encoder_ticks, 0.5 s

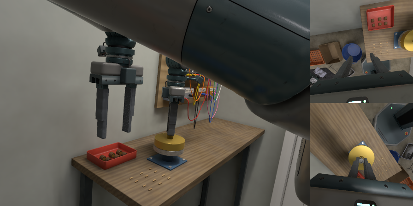R joints 115 25 -114 114 -74 70 40, 522 -84 118, 0 0 -100, -66 75 0, 18. L joints 117 43 -107 119 108 -82 71, 510 197 178, 0 0 -100, -2 -100 0, 69. Torso joints 573. Base. Camera 125 545 349, 60 -78 -18, -78 -62 9
3355,2334,752,3346,1208,2846,2502,18,3381,2532,830,3402,3278,1111,2854,69,573,0,0,2048

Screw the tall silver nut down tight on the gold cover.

3428,2297,656,3347,1258,2758,3311,0,3381,2532,830,3401,3278,1110,2854,69,573,0,0,2048
